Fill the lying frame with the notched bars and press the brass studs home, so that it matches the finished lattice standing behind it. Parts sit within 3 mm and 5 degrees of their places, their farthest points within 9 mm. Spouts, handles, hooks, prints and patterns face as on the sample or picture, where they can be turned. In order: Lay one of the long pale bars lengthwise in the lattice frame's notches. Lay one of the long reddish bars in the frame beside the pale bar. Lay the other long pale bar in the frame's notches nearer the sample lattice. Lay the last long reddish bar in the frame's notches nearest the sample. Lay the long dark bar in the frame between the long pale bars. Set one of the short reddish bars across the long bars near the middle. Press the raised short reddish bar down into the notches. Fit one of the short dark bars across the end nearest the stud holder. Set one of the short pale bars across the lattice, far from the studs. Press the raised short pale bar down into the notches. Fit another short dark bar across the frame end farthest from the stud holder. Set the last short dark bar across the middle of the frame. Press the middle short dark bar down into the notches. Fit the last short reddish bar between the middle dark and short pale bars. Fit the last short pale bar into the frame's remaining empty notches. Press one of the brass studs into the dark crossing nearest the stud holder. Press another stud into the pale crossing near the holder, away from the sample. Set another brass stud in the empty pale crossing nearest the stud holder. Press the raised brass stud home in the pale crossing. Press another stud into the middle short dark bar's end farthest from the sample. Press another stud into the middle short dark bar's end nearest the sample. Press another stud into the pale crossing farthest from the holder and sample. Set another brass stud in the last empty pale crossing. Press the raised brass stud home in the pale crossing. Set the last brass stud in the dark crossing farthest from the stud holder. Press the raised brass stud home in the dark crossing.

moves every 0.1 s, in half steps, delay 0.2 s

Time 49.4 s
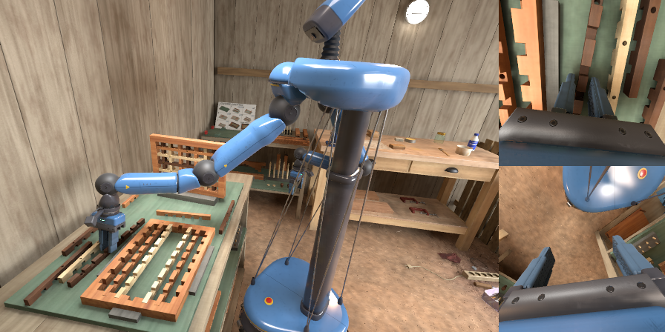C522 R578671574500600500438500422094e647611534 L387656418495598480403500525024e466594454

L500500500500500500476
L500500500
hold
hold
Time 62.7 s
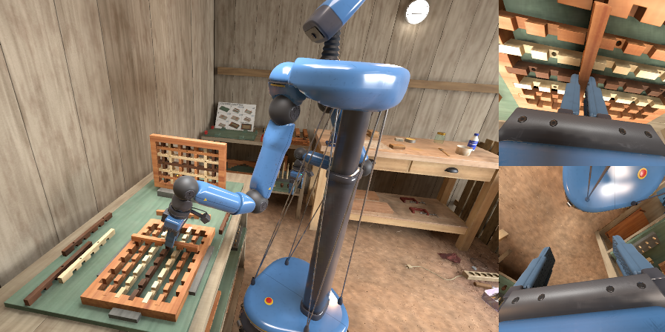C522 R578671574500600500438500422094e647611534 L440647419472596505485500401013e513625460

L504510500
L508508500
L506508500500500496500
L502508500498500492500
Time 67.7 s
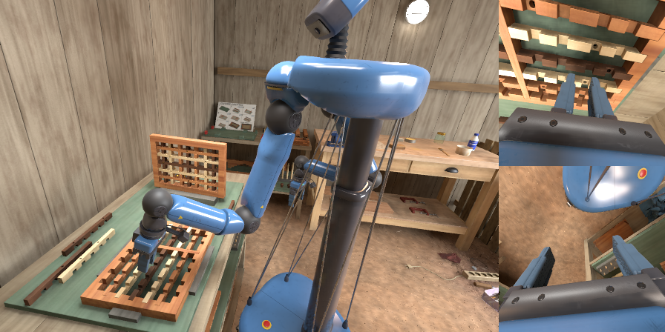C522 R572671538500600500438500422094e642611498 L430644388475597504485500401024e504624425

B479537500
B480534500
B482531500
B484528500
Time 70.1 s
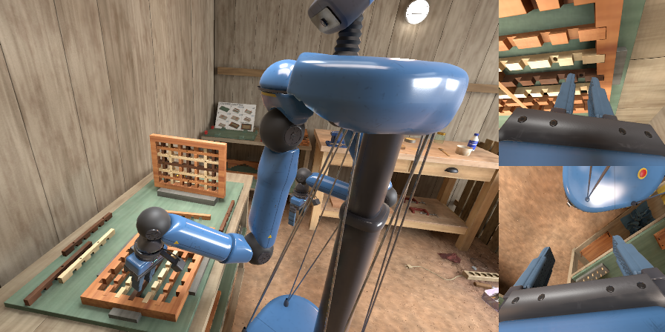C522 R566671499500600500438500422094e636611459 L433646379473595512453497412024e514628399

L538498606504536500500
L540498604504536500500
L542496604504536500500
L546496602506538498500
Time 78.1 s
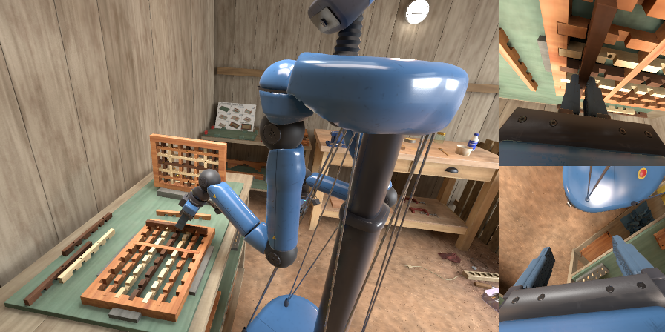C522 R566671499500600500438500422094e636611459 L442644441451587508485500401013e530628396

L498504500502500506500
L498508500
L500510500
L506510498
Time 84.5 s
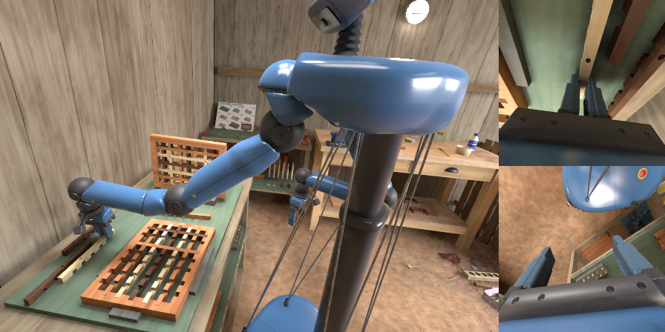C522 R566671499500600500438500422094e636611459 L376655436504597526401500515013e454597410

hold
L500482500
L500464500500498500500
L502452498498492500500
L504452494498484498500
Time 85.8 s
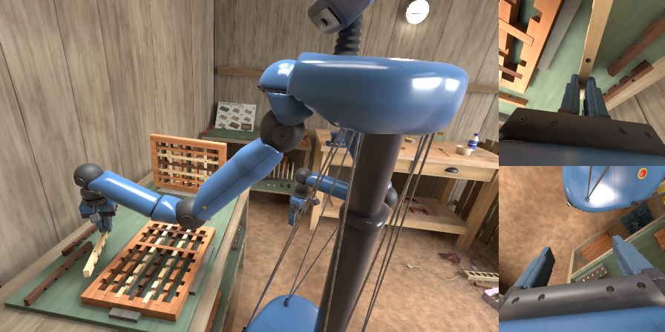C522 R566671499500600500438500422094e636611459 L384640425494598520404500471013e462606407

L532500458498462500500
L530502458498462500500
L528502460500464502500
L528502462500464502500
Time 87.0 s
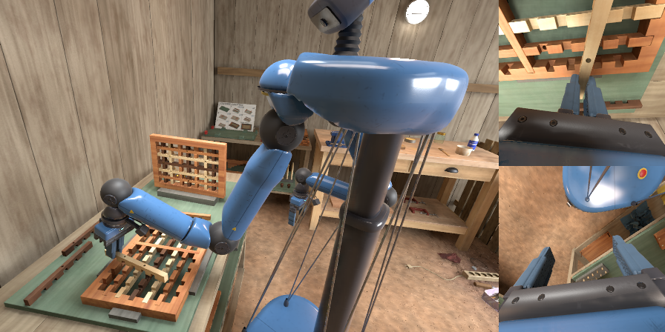C522 R566671499500600500438500422094e636611459 L404642398478597508461498408013e486621399

L522512474502474502500
L514508482502484502500
L506504492500492500500
L502500498
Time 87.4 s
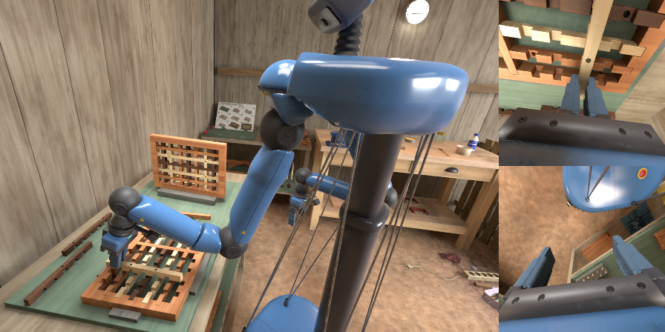C522 R566671499500600500438500422094e636611459 L409645391475597504482500402013e494624398

L500500500500500500500
hold
hold
L502502500500500498500
L502508500498500496500
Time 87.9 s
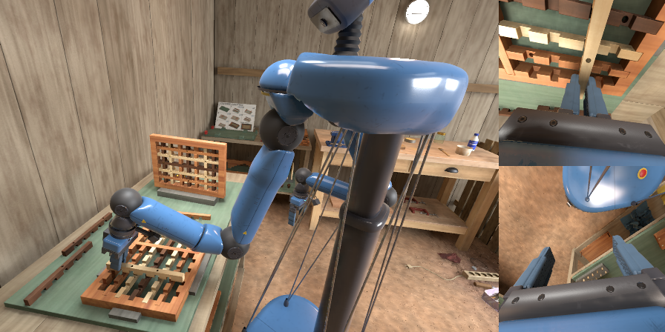C522 R566671499500600500438500422094e636611459 L409645391475597504484500401013e495625398

L502510500498500494500
L502508500498500494500
L502510500
L500512500
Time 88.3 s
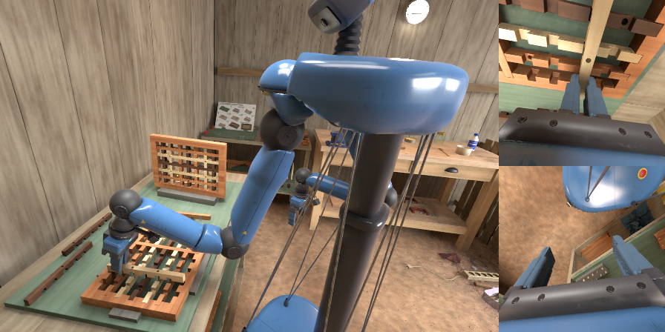C522 R566671499500600500438500422094e636611459 L410646391477597503484499401013e494624398

L496510500
L494508502
L494510502502500504500
L498510500502500508500
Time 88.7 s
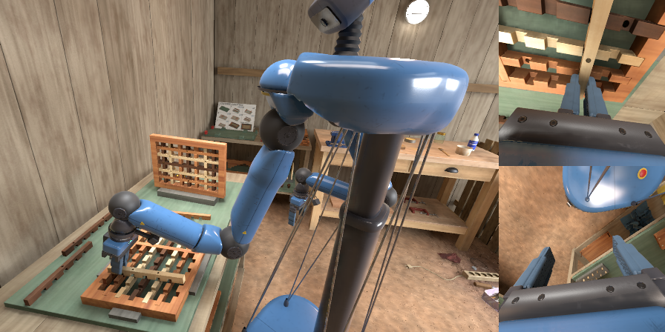C522 R566671499500600500438500422094e636611459 L410649391478598502484499401013e494624398

hold
L498506500500500502500
hold
hold
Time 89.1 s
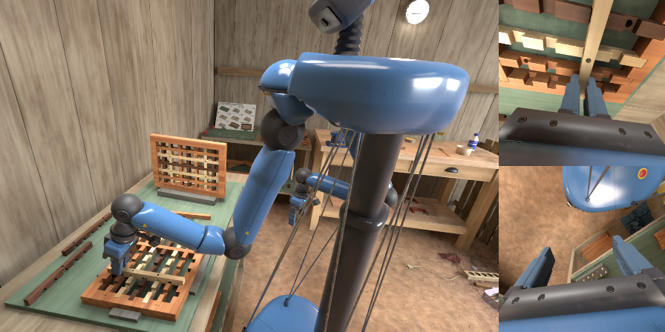C522 R567671499500600500438500422094e636611459 L409649391475597503485499401013e496625398

L498502500500500502511
hold
hold
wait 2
L500496500
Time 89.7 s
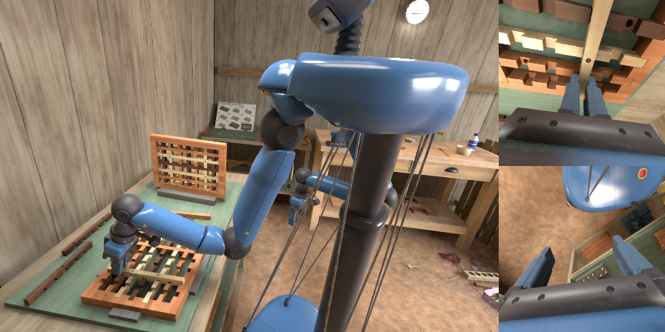C522 R566671499500600500438500422094e636611459 L409650391475597503485499401018e496625398

L504478500
L506462498
L518472494
L532492486
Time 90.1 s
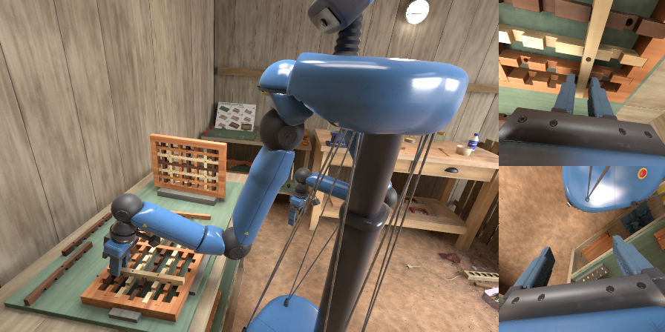C522 R566671499500600500438500422094e636611459 L409648391475597503485499401024e496625398

L552502478
L564500474
L558500478
L540502484
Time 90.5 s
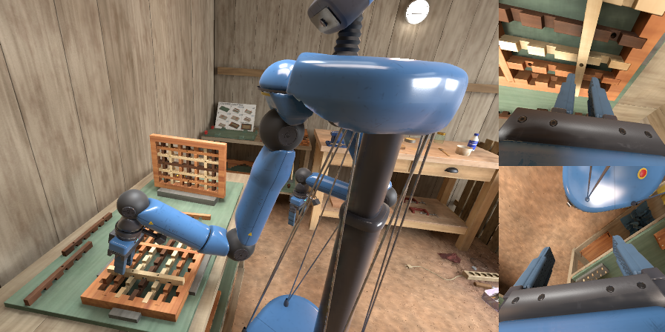C522 R566671499500600500438500422094e636611459 L416645388474597503485499401024e501626398

L520510492
L506518498
L498522500
L500524500
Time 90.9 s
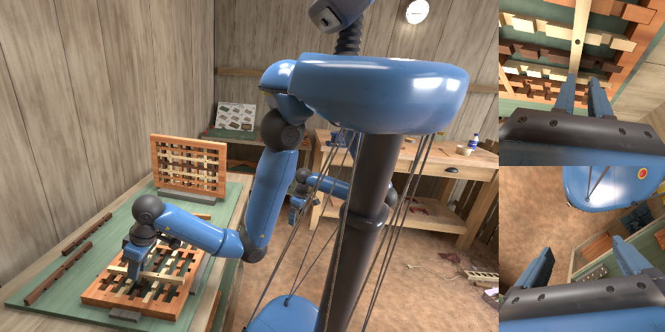C522 R566671499500600500438500422094e636611459 L426646384474597503485499401024e509628399

L500528500
L498528500
L498518500
hold
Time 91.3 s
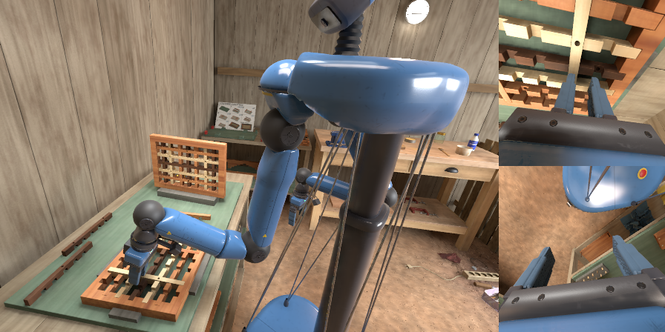C522 R567671499500600500438500422094e636611459 L426650384474597503484499401024e511628399

hold
L498498500
L498482500500498500500
L492464500498488500500
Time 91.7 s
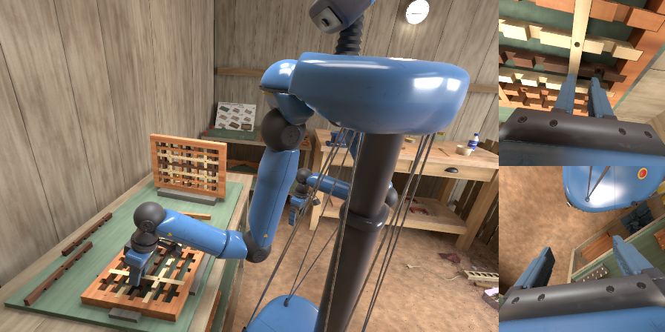C522 R567672499500600500438500422094e636611459 L426651384474597503484499401024e511628399

L486458500498476500500
L472464500496468500500
L460474502496464500500
L448484504496462500500
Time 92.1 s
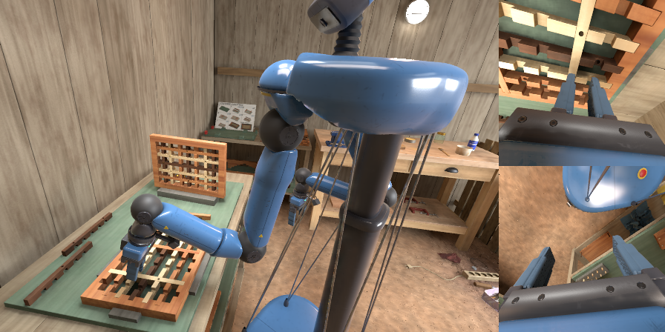C522 R566671499500600500438500422094e636611459 L424645384474597500494498400024e507627399

L440488506496464500500
L438488508496464502500
L438488508496464502500
L440490506496464502500
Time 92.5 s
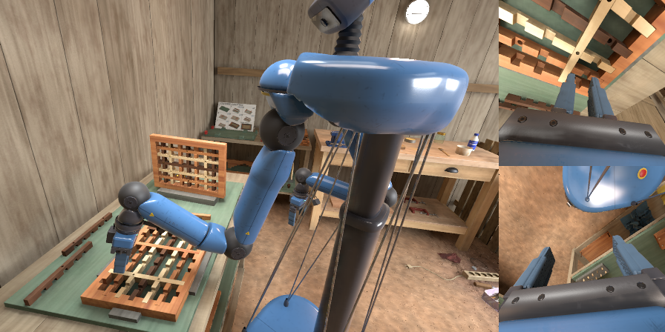C522 R566671499500600500438500422094e636611459 L413640385476597490521495402024e495625399

L440492506494464502500
L442494506494464502500
L446496506494464504500
L448498506494464506500
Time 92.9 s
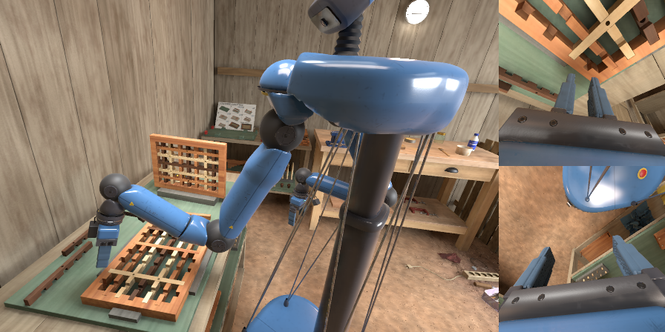C522 R566671499500600500438500422094e636611459 L400638387479596480548492412024e482620400

L450498504494464506500
L450498504494464508500
L452500506494464508500
L450502506494466508500
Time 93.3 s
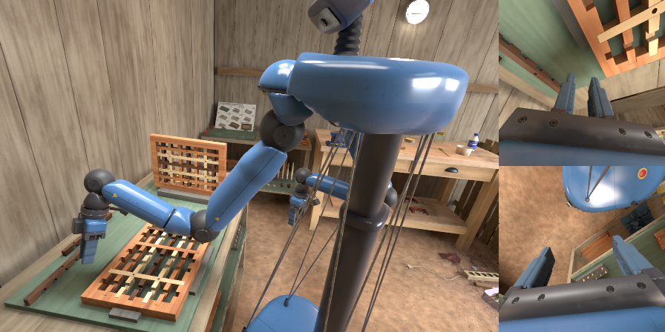C522 R566671499500600500438500422094e636611459 L388638388483594470570490430024e471613403

L450504506492466510500
L450506504492466510500
L452508506492466512500
L452512506492468512500
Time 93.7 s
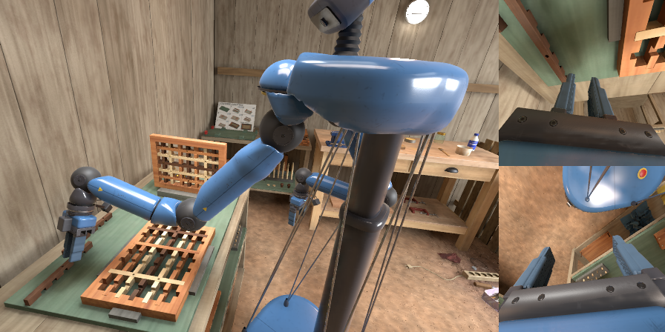C522 R566671499500600500438500422094e636611459 L377639389487591461587492452024e462606406

L456516504492472512500
L466512504494478510500
L480510504498486506500
L490504502498494504500
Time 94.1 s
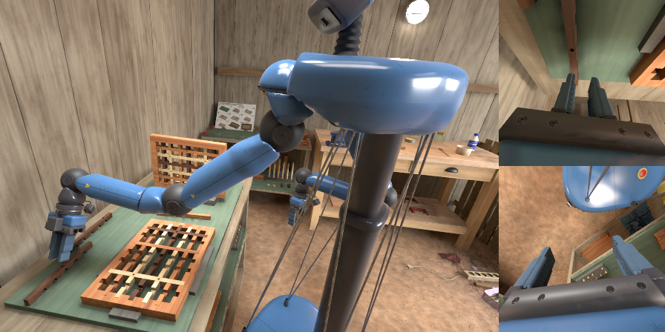C522 R566671499500600500438500422094e636611459 L366641390490588453597497475024e452595409

L498500500500498502500
hold
hold
hold
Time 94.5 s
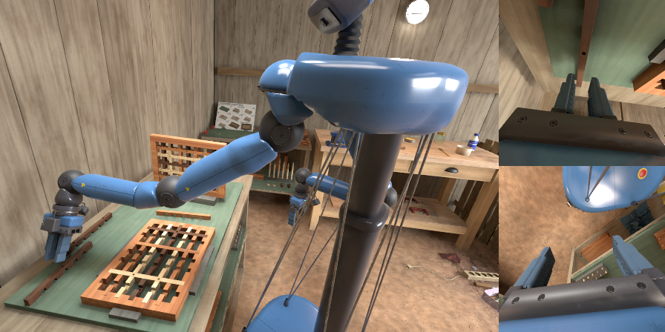C522 R566671499500600500438500422094e636611459 L363643391491586451598500482024e448591410

hold
L500500498500498504500
L502498496500496508500
L504498494502496512500
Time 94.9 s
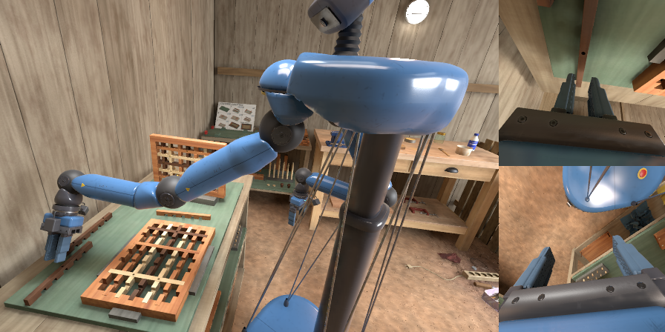C522 R566671499500600500438500422094e636611459 L364643390491587451598500482024e448591410

L504500492502494516500
L502502494502494514500
L502500496502496510500
hold
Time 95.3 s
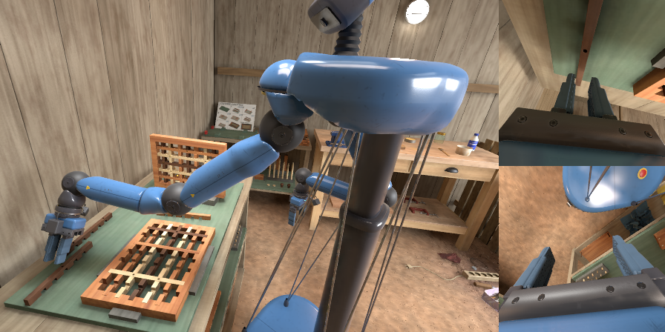C522 R566671499500600500438500422094e636611459 L364643389484586451598510486024e452596409

hold
hold
L498514500
L496528500
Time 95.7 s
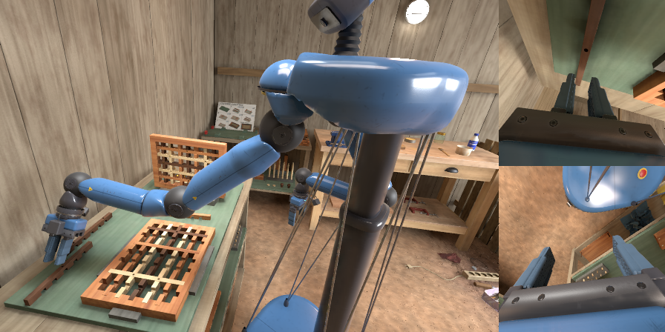C522 R566671499500600500438500422094e636611459 L364643389482586452598513487024e454598409

L494536502
L494538502
L496534502
L498526500
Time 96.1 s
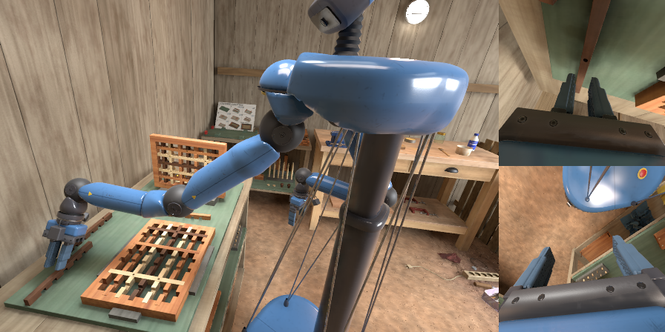C522 R566671499500600500438500422094e636611459 L363649389482586452598513487024e454597409

L498514500
hold
hold
L500498500500500502476
